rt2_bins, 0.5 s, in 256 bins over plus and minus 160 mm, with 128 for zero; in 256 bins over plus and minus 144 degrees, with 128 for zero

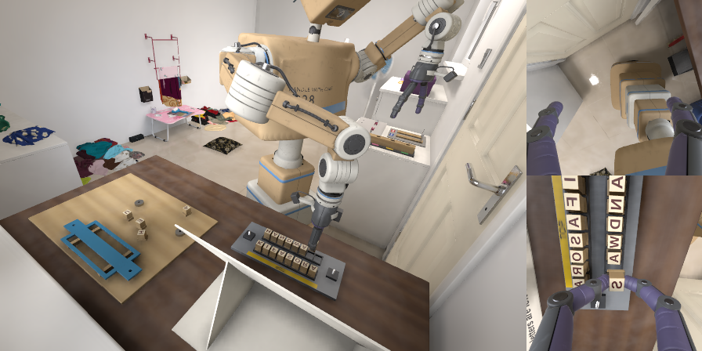R 418 -234 807, -1 0 -100, -50 87 1, 11, tips 0 -11 145, 0 16 146. L 308 202 1090, 0 0 -100, 0 -100 0, 126, tips 0 75 146, 0 -74 147. Base. Camera 693 -632 1292, -68 50 -54, 54 84 10

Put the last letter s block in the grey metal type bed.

0 129 125 126 130 129 128 254 128 128 128 128 128 128 128 128 128 128 128 128 0 128 128 128 128 128 128 128 128 128
